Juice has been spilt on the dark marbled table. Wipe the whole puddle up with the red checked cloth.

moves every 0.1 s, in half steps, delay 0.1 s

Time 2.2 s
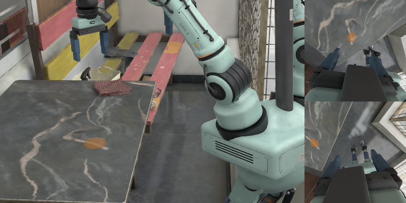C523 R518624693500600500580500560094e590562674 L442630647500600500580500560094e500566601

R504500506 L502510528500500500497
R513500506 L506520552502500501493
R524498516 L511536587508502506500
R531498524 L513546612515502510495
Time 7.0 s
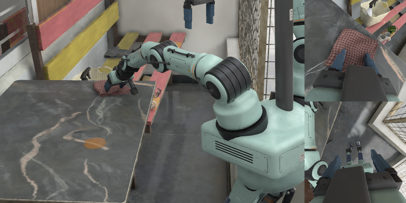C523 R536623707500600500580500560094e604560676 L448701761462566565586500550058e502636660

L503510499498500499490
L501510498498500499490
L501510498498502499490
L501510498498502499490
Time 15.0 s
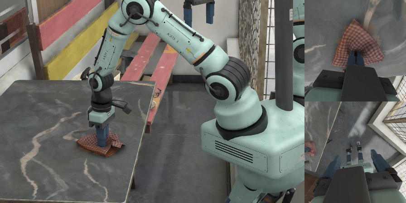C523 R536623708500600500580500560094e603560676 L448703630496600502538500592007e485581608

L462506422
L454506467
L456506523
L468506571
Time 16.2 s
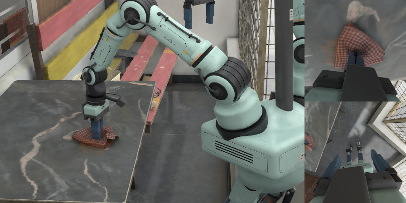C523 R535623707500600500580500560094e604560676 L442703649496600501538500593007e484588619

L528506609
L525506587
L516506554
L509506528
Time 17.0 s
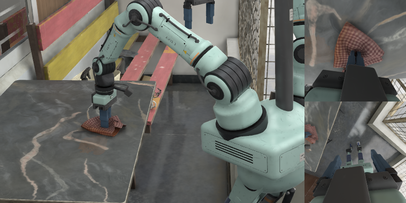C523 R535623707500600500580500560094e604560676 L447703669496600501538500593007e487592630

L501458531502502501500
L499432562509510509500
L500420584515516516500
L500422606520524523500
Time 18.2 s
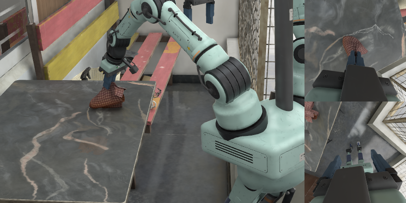C523 R535623707500600500580500560094e604560676 L447681715472590534567493574007e498590641

L504514639526530528500
L505526638526530528500
L505538633525528527500
L505556624521524526500
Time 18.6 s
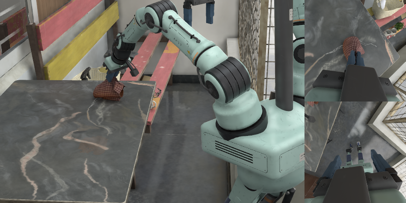C523 R535623707500600500580500560094e604560676 L448683739465578552579495561007e500601651

L505570611518520522500
L502574583513514515500
L500566555
L499546526
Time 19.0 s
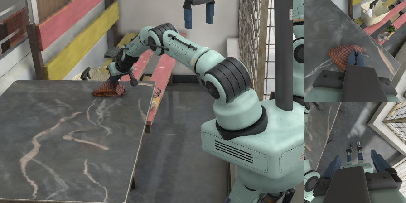C523 R535623707500600500580500560094e604560676 L449693758463568564587500550007e502624659

hold
L497510501
hold
L498504499
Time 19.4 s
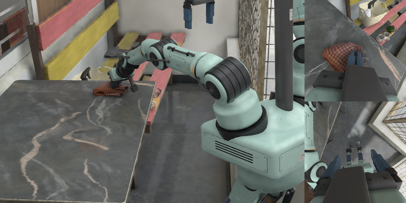C523 R535623707500600500580500560094e604560676 L449698762463566565587500549007e502634660

hold
hold
L500502500500500500540
L500502500500500500540
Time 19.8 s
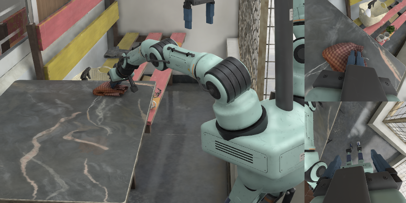C523 R535623707500600500580500560094e603560676 L449698762463566565587500549007e502635660

L500502500500500500537
hold
hold
hold
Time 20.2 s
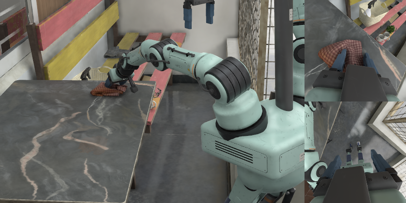C523 R535623707500600500580500560094e603560676 L449699761463566565587500549055e502635660

L500490500500500500510
L500474500
L506448487495500496515
L520426463485498490500
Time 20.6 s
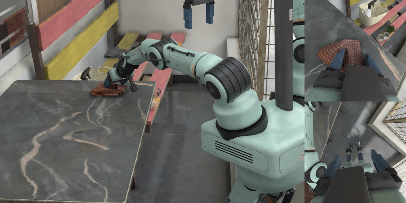C523 R535623707500600500580500560094e603560676 L449697761463566565587500549065e502633660

L532410442476498486500
L540402430470498484500
L537410431470500484500
L532424442474500485500
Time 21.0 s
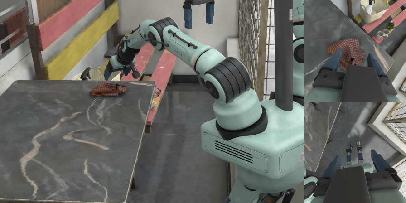C523 R535623707500600500580500560094e603560676 L453684754467575557587500550080e502613657

L524448458481500489500
L515472478488500492500
L507490490
hold
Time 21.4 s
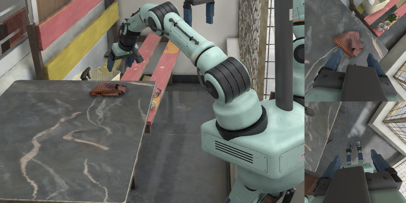C523 R535623707500600500580500560094e603560676 L457673746472583548587500550080e502602653

hold
hold
hold
hold
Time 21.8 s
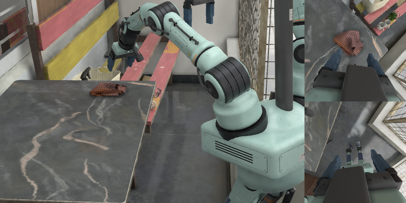C523 R535623707500600500580500560094e604560676 L457673746473584547587500550080e502602653

hold
hold
hold
hold
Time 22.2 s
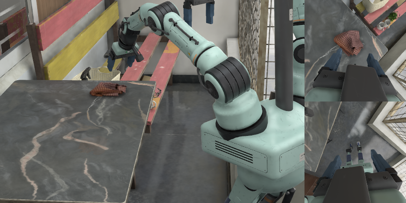C523 R535623707500600500580500560094e604560676 L457673746473584547587500550080e502602653

hold
hold
hold
hold
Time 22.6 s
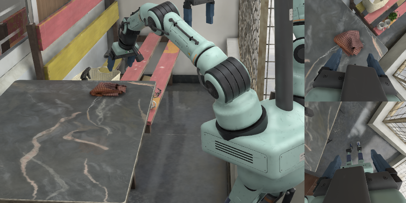C523 R535623707500600500580500560094e604560676 L457673746473584547587500550080e502602653

hold
hold
hold
hold
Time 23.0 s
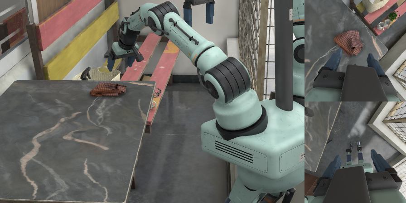C523 R535623707500600500580500560094e604560676 L457673746473584547587500550080e502602653

done
